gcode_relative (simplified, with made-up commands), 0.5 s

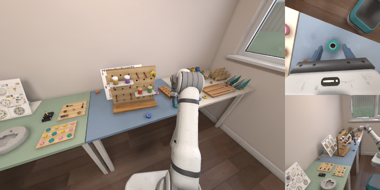R 626 -216 45, -20 -16 -97, -65 76 1, 66. Base. Head -5 37. Camera 11 142 614, 80 -7 -60, -9 -100 0

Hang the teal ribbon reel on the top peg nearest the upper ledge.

G91 G1 X-2.7 Y-1.9 Z-23.7
